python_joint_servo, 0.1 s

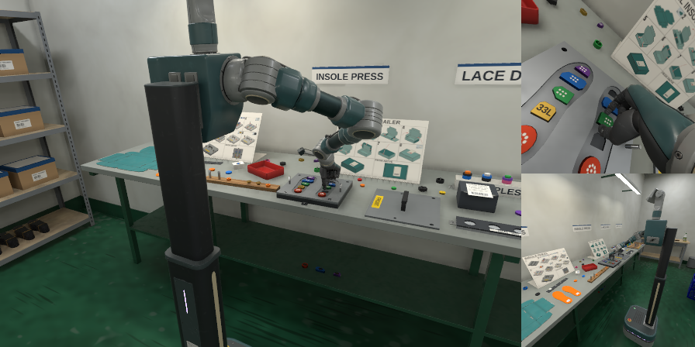R joints 60 43 -98 83 29 -41 72, 590 -178 39, -2 1 -100, 100 2 -2, 12, tips 15 27 124, 15 64 125, 6 45 62, -10 42 56, -22 41 51. Torso joints 882. Base. Camera -681 -585 603, 81 47 -35, 49 -87 -4
arm.servo_j([1.052, 0.755, -1.705, 1.457, 0.510, -0.711, 1.262])
arm.gripper.move(0.012)
arm.move_thumb(0.015, 0.027, 0.124)
arm.move_index(0.015, 0.064, 0.125)
arm.move_middle(0.006, 0.045, 0.062)
arm.move_ring(-0.010, 0.042, 0.056)
arm.move_little(-0.022, 0.041, 0.051)
torso.move(0.882)
base.move(0.000, 0.000, 0.000)

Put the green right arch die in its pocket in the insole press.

arm.gripper.move(0.014)
arm.move_thumb(0.015, 0.026, 0.124)
arm.move_index(0.015, 0.065, 0.125)
arm.move_little(-0.021, 0.041, 0.052)
